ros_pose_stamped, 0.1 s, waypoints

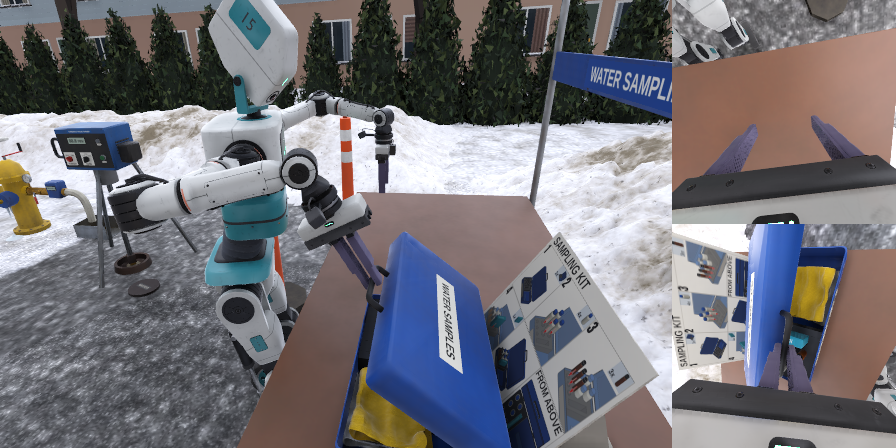R 323 -558 247, 46 -5 -89, -85 25 -46, 12. L 504 238 158, 0 0 -100, 30 95 0, 100. Base. Camera 219 -1204 667, 6 91 -42, 100 -8 -5
right_pose: {position: {x: 0.3228, y: -0.5577, z: 0.2472}, orientation: {x: -0.590, y: 0.771, z: -0.165, w: 0.174}}
right_gripper: {position: 0.0120}
left_pose: {position: {x: 0.5037, y: 0.2383, z: 0.1576}, orientation: {x: 0.154, y: 0.988, z: 0.002, w: 0.000}}
left_gripper: {position: 0.0997}
base: {forward: 0.0000, left: 0.0000, turn_left: 0.000}

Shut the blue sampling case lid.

right_pose: {position: {x: 0.2988, y: -0.5534, z: 0.2204}, orientation: {x: -0.586, y: 0.767, z: -0.184, w: 0.185}}
right_gripper: {position: 0.0096}
left_pose: {position: {x: 0.5036, y: 0.2381, z: 0.1582}, orientation: {x: 0.150, y: 0.989, z: 0.002, w: 0.001}}
base: {forward: 0.0000, left: 0.0000, turn_left: 0.001}
